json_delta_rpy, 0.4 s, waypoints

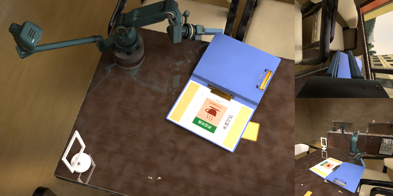R 144 388 41, 22 89 -40, 49 25 83, 27. Camera 1002 -355 1619, -41 17 -89, 48 88 -5

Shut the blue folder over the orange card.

{"arm": {"position": {"x": 13.6, "y": -21.3, "z": 75.6}, "rotation": {"roll": 16.9, "pitch": 7.9, "yaw": -3.1}}}
